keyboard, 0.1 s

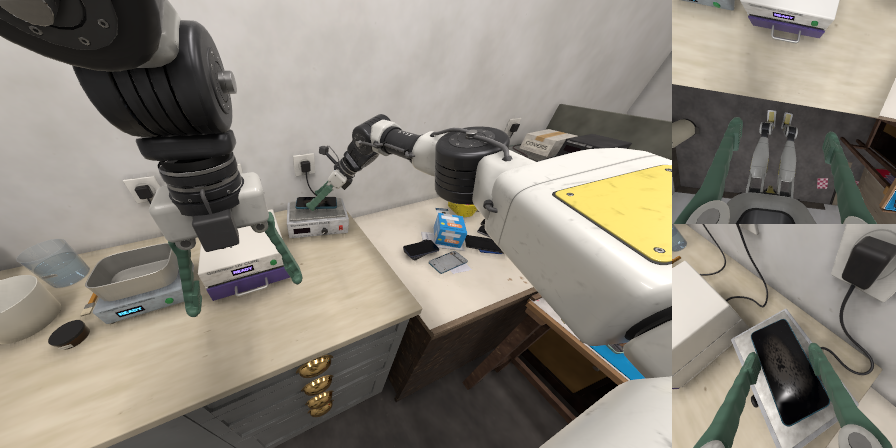R -73 430 700, -62 77 17, 26 0 97, 76. L -127 270 199, 0 100 0, 93 0 37, 124. Head -22 38. Camera 549, 0 62 79, 100 0 0

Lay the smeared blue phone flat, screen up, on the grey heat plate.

R> f4 s1 x9
